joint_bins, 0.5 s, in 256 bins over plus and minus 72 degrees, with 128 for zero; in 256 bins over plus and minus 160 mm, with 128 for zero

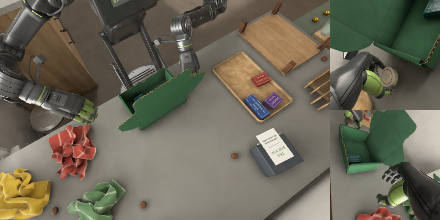R joints -21 58 34 122 91 -78 -32, 339 -354 174, 5 7 -100, 68 73 8, 41, tips 15 19 124, 21 75 125, 4 75 125, -13 76 122, -27 78 109. L joints 23 31 -58 130 6 -89 37, 358 78 45, 7 17 -98, -90 44 1, 31, tips 15 -14 124, 14 -77 125, 6 -43 67, -9 -40 59, -21 -40 53. Torso joints 410. Base. Camera 713 -220 741, -36 16 -92, 53 84 -6

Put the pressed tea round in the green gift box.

128 128 128 128 128 128 128 110 128 128 128 128 128 128 128 128 128 128 128 128 128 128 128 141 135 135 138 160 133 105 44 128 128 128 128 128 128 128 127 125 127 127 127 128 127 127 128 128 128 128
